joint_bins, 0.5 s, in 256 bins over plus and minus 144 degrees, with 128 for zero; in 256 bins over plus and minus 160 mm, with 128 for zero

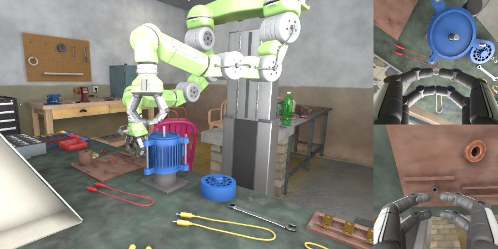R joints 6 -21 65 51 136 124 -139, 445 -238 32, -9 0 -100, 1 -100 0, 14, tips 18 -15 131, 18 15 131, -18 15 130, -18 -15 131. L joints -21 26 54 29 47 -137 18, 607 18 218, 6 6 -100, -60 80 2, 8, tips 18 12 131, 18 -12 131, -18 -6 130, -18 6 130. Torso joints 804. Base. Camera 1076 573 356, -75 -64 -18, -65 76 1

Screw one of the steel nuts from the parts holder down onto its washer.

128 129 127 129 128 129 127 30 128 128 128 128 128 128 128 128 128 128 128 128 127 129 123 130 124 134 124 0 128 128 128 128 128 128 128 128 128 128 128 128 128 128 128 128
